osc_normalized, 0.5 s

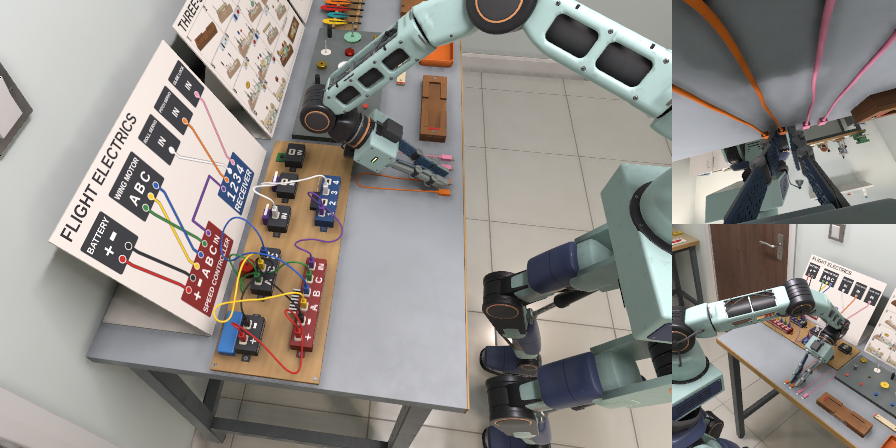R 365 -184 21, -85 0 -53, 0 -100 0, 17. Base. Camera 478 473 764, 8 -57 -82, -99 -13 -1

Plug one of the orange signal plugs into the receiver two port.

[0.002, 0.000, -0.002, 0.000, 0.000, 0.000, 1.00, 0.000, 0.000, 0.000]
